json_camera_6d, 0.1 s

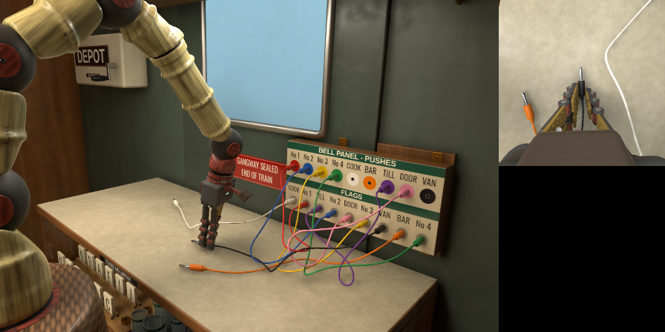R -109 202 1057, -19 92 33, 42 -23 88, 14. Base. Camera 486, 1 -97 -25
{"arm": {"position": [-0.109, 0.202, 1.057], "rotation": [-0.886, -0.306, 0.348, 0.423, -0.227, 0.877], "gripper": 0.014}, "base": [0.000, 0.000, 0.000]}

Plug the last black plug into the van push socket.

{"arm": {"position": [-0.108, 0.190, 1.053], "rotation": [-0.885, -0.310, 0.348, 0.426, -0.233, 0.874], "gripper": 0.000}, "base": [0.000, 0.000, 0.000]}
